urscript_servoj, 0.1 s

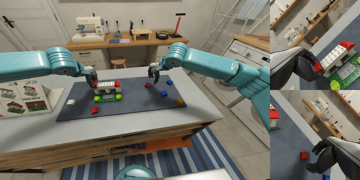R joints 89 44 -77 106 55 -74 53, 572 -170 960, 0 0 -100, 98 17 0, 41, tips 15 18 124, 23 75 125, 6 75 125. L joints 112 44 -106 109 60 -66 73, 564 177 970, 1 0 -100, -100 2 -1, 26, tips 16 -26 124, 24 -67 125, 7 -66 125. Torso joints 262. Base. Head -7 47. Camera 165 -10 1316, 68 -8 -73, -12 -99 0
servoj([1.5537, 0.7677, -1.3499, 1.8504, 0.9632, -1.2927, 0.9267]) # right
rq_move(145) # right
set_thumb([0.015, 0.018, 0.124]) # right
set_index([0.023, 0.075, 0.125]) # right
set_middle([0.006, 0.075, 0.125]) # right
servoj([1.9604, 0.7631, -1.8434, 1.9107, 1.0546, -1.1561, 1.2782]) # left
rq_move(186) # left
set_thumb([0.016, -0.026, 0.124]) # left
set_index([0.024, -0.067, 0.125]) # left
set_middle([0.007, -0.066, 0.125]) # left
set_torso([0.262])
set_base([0.000, 0.000, 0.0000])
set_head([-0.1198, 0.8217])

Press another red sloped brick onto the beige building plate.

set_middle([0.006, 0.074, 0.125]) # right
servoj([1.9565, 0.7653, -1.8448, 1.9154, 1.0447, -1.1547, 1.2871]) # left
rq_move(226) # left
set_thumb([0.017, -0.051, 0.115]) # left
set_index([0.022, -0.056, 0.121]) # left
set_middle([0.006, -0.052, 0.120]) # left
set_head([-0.1173, 0.8219])
